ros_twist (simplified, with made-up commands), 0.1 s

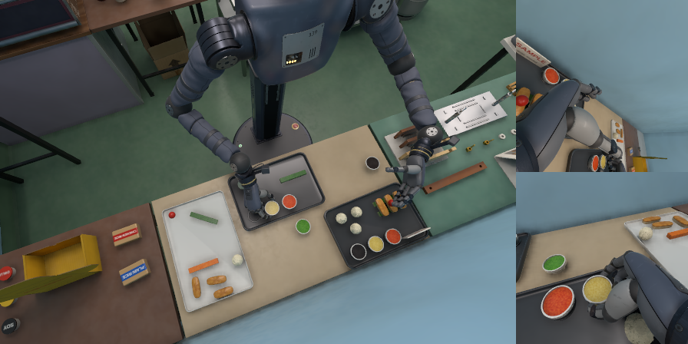R 462 -220 32, 36 53 -77, 83 -56 0, 34, tips 15 12 124, 15 79 125, 7 45 63, -10 42 56, -22 42 51. L 570 152 222, 4 -99 9, -93 0 36, 96, tips 15 12 123, 21 -106 124, 4 -106 125, -13 -107 122, -28 -104 102. Base. Camera 620 -319 1041, -29 10 -95, 36 93 -1

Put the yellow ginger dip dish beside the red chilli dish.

right_twist: {linear: {x: 0.000, y: 0.000, z: 0.000}, angular: {x: 0.00, y: 0.00, z: 0.00}}
right_gripper: {position: 0.034}
right_thumb: {thumb_x: 0.000, thumb_y: -0.030, thumb_z: 0.001}
right_index: {index_x: -0.001, index_y: 0.032, index_z: 0.001}
right_middle: {middle_x: 0.000, middle_y: 0.000, middle_z: 0.000}
right_ring: {ring_x: 0.000, ring_y: -0.018, ring_z: 0.000}
right_little: {little_x: 0.000, little_y: 0.000, little_z: 0.000}
left_twist: {linear: {x: 0.000, y: 0.000, z: 0.000}, angular: {x: 0.00, y: 0.00, z: 0.00}}
left_gripper: {position: 0.096}
left_thumb: {thumb_x: 0.000, thumb_y: 0.000, thumb_z: 0.000}
left_index: {index_x: 0.000, index_y: 0.000, index_z: 0.000}
left_middle: {middle_x: 0.000, middle_y: 0.000, middle_z: 0.000}
left_ring: {ring_x: 0.000, ring_y: 0.000, ring_z: 0.000}
left_little: {little_x: 0.000, little_y: 0.000, little_z: 0.000}
cmd_vel: {linear: {x: 0.000, y: 0.000}, angular: {z: 0.00}}
